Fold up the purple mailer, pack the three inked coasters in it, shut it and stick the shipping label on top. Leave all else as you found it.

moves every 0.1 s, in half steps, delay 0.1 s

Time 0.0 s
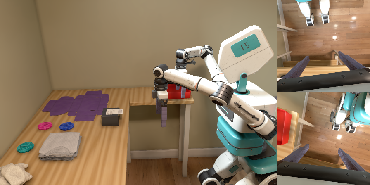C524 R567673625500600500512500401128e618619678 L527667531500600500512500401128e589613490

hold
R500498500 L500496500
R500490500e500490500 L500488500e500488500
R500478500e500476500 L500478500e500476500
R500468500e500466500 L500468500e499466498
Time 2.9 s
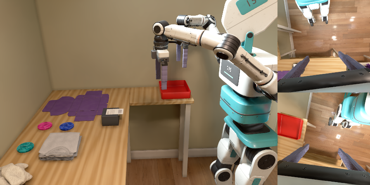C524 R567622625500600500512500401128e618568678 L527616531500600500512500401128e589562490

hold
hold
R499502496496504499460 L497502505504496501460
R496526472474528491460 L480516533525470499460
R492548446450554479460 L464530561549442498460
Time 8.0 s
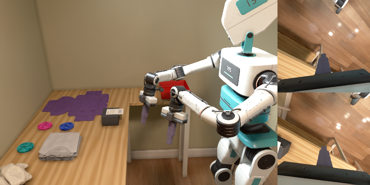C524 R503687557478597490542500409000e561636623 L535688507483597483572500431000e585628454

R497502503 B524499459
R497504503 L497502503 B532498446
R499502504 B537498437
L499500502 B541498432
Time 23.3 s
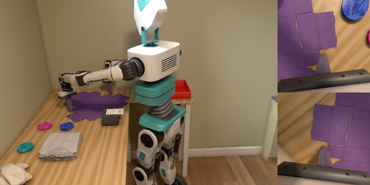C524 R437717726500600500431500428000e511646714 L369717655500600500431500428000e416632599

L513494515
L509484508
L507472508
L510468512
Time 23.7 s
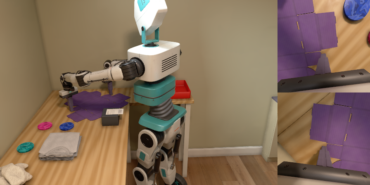C524 R437717726500600501431501428000e511646714 L371716656499600500431499427000e416631598

L513464515
L518464520
L522466527508502491500
L528474531516502485500
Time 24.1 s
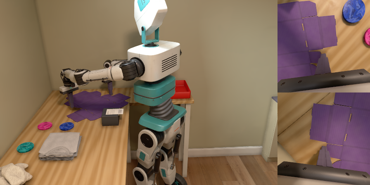C524 R437717726500600501431501428000e511646714 L372708658499600500431499427000e414628597

L540484543521500479500
L548498551524500476500
L545512547524500476500
R496506495 L540526543522500477500
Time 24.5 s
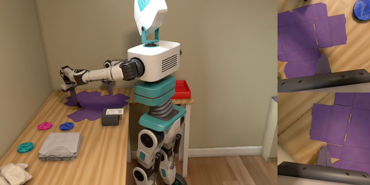C524 R437717726500600501431501428000e511646714 L380704666513598513432518429000e414629596

L534540538521500479500
L528546531518500484500
L518542520510500491500
R494506493 L510534512
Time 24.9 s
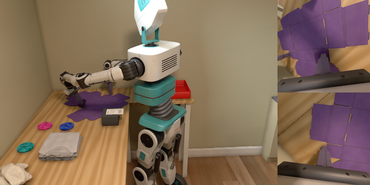C524 R437717726500600501431501428000e511646714 L388711674527592528436539434000e417635599

R491506490 L502520506
R487504485
R485496484
R484486482e494490502
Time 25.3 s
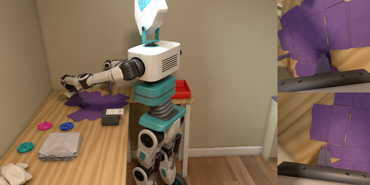C524 R437717726501600501431502428000e510646713 L389715675528591529437541434000e419637602

R485472484 L505508503
R482464482
R479462479
R476462476495498504500
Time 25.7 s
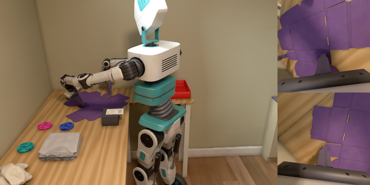C524 R436712724501600502431502428000e509643714 L388715675528592529437540434000e419637602

R470466469488498510500
R466474462482500518500
R457486454477500521500
R454502449475498522500
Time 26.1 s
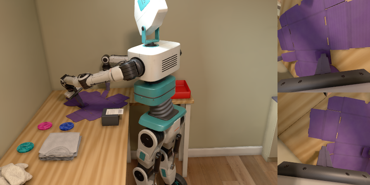C524 R431704720495600496431494428000e508641715 L388715675527592529437540434000e419637602

R453510453476500524500
R458526456476500524500
R464540463479500521500 L504508501500500500500
R471546471484500515500
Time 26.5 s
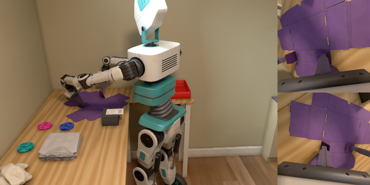C524 R421706709479595478434470431000e510646712 L389715675528591529437541434000e419637602

R480542481490500509500
R488532489
R494518495
hold
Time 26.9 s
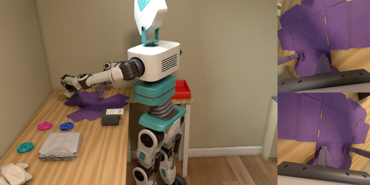C524 R417714705472591470437459434000e509650709 L389715675528591530437540434000e419637601

hold
R513476515505500496500 L487474485494500502500
R530448533510500491500 L469446465490500507500e473464464
R552444556516500485500e519472542 L448442444484500517500
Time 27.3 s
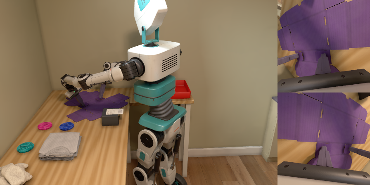C524 R418713706473592472437461433000e510650710 L388713674527592528436539433000e418636600

R566462560522500477500 L444462431477500521500
R573482535522500477500 L468482426477500519500
R577496500519500480500 L502496422480500518500
R588504474516500483500 L530502410482500518500
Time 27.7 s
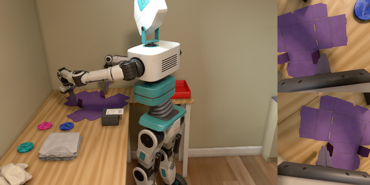C524 R431704716486598486432481429000e515646718 L378704661514598514432520429000e412629590

R597504461516500485500 L545504404483500513500
R599508454513500488500 L553510405488500510500e495494404
R597512447507500490500 L558512408492502507500e501488404
R591518440e555516517 L566518414494502502500
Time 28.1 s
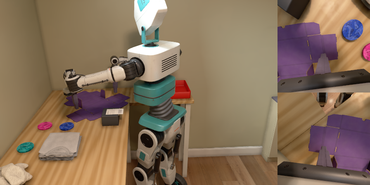C524 R451705709497600498431497428000e526652722 L386705640502600503431503427000e409627568

R582522438501500496500e551506518 L569522422496500499500
R569522442e540510509 L562522434498500499500
R552518451 L550516450
R531512472 L529510471
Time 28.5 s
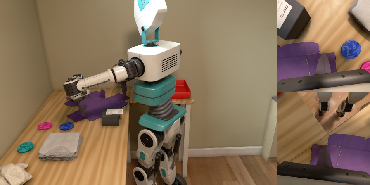C524 R469709696499600501431500428000e538655725 L400709623499600500431500428000e412626550

R513506488 L513506488
R503502497
hold
R500500500
